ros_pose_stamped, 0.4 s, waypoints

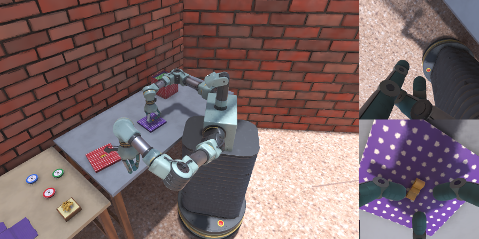R 493 -178 856, 0 0 -100, -83 56 0, 36, tips 0 -26 133, 22 13 132, -22 13 132. L 402 422 1085, 0 0 -100, 69 -72 0, 32, tips 0 -34 130, 16 -14 157, -15 -7 155. Base. Camera 58 1052 1936, 14 -75 -64, -98 -18 -1
right_pose: {position: {x: 0.4926, y: -0.1782, z: 0.8562}, orientation: {x: 0.469, y: -0.883, z: 0.001, w: 0.001}}
right_gripper: {position: 0.0360}
right_thumb: {thumb_x: 0.0000, thumb_y: -0.0259, thumb_z: 0.1329}
right_index: {index_x: 0.0225, index_y: 0.0134, index_z: 0.1325}
right_middle: {middle_x: -0.0224, middle_y: 0.0133, middle_z: 0.1323}
left_pose: {position: {x: 0.4020, y: 0.4217, z: 1.0852}, orientation: {x: -0.927, y: -0.374, z: 0.001, w: 0.000}}
left_gripper: {position: 0.0319}
left_thumb: {thumb_x: 0.0000, thumb_y: -0.0336, thumb_z: 0.1300}
left_index: {index_x: 0.0164, index_y: -0.0144, index_z: 0.1566}
left_middle: {middle_x: -0.0147, middle_y: -0.0074, middle_z: 0.1554}
base: {forward: 0.0000, left: 0.0000, turn_left: 0.000}

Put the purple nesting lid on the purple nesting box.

right_pose: {position: {x: 0.4927, y: -0.1781, z: 0.8359}, orientation: {x: 0.468, y: -0.883, z: 0.001, w: 0.001}}
right_gripper: {position: 0.0368}
right_thumb: {thumb_x: 0.0000, thumb_y: -0.0258, thumb_z: 0.1329}
right_index: {index_x: 0.0219, index_y: 0.0134, index_z: 0.1327}
right_middle: {middle_x: -0.0221, middle_y: 0.0135, middle_z: 0.1322}
left_pose: {position: {x: 0.4018, y: 0.4207, z: 1.0857}, orientation: {x: -0.927, y: -0.375, z: -0.002, w: 0.000}}
left_gripper: {position: 0.0324}
left_thumb: {thumb_x: 0.0000, thumb_y: -0.0333, thumb_z: 0.1301}
left_index: {index_x: 0.0165, index_y: -0.0144, index_z: 0.1568}
left_middle: {middle_x: -0.0150, middle_y: -0.0078, middle_z: 0.1553}
base: {forward: 0.0002, left: 0.0008, turn_left: 0.001}
